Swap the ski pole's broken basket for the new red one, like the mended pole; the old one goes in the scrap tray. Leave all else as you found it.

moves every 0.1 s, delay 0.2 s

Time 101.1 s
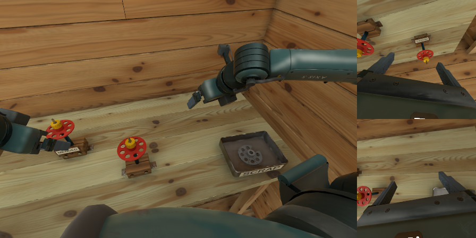C545 R522583352477583551591500541110e609535309 L417582310486585551404476512110e371537229 E475546

done
